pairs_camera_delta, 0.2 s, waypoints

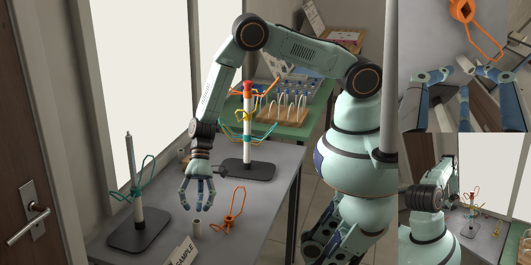R -5 234 1261, -6 97 -24, -14 -25 -96, 47, tips 0 -32 147, 27 16 146, -27 15 147. Base. Camera 830, -4 -90 -43

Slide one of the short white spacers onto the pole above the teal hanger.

position x=+1 y=+2 z=+1 rotation rx=-0.3 ry=-0.7 rz=-0.1 grip=+1 thumb thumb_x=+0 thumb_y=+1 thumb_z=+0 index index_x=+0 index_y=+0 index_z=+0 middle middle_x=+0 middle_y=+0 middle_z=+0 | base forward=+0 left=+0 turn_left=+0.0
